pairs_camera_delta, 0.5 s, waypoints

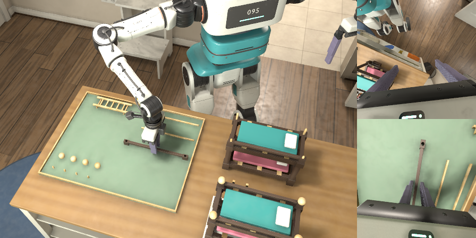R -93 114 1421, 0 61 80, 29 -76 58, 24. L 614 -234 1308, 0 60 80, 95 -25 19, 128. Base. Camera 1235, 0 -60 -80

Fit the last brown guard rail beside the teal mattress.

R: position x=+0 y=+0 z=+0 rotation rx=+0.0 ry=+0.1 rz=-0.3 grip=-24 | L: position x=-1 y=+0 z=+0 | base forward=+0 left=+0 turn_left=+0.0
